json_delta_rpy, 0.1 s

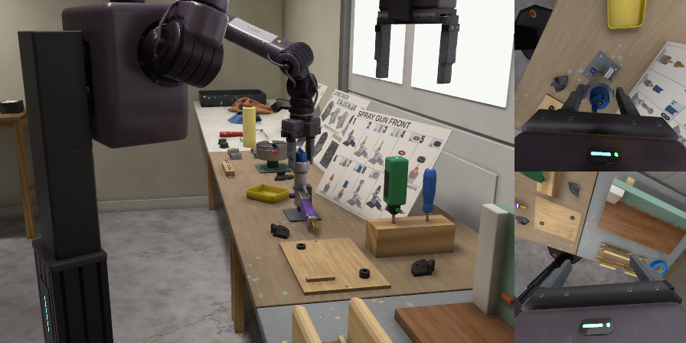R 304 -531 441, 0 0 -100, 0 -100 0, 110. L 531 21 157, 0 0 -100, 99 16 0, 60. Base. Camera -361 -1087 505, 54 80 -26, 83 -56 -1

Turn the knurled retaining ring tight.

{"left": {"position": {"x": 0.4, "y": 0.2, "z": 0.3}, "rotation": {"roll": -0.1, "pitch": -0.2, "yaw": 11.1}}}
